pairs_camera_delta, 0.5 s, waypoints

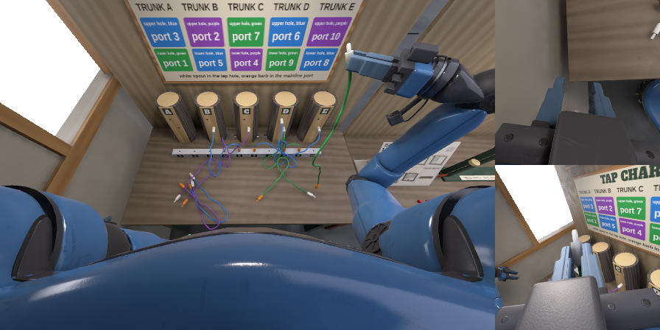R 232 -222 356, -85 -43 30, 52 -69 50, 15. L -548 201 618, -22 -5 97, 91 34 22, 36. Base. Head 0 62. Camera 1738, 0 -47 -88

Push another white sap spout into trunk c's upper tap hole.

R: position x=+0 y=-4 z=-12 rotation rx=+3.1 ry=-0.4 rz=-0.7 grip=-15 | L: position x=+0 y=+0 z=+1
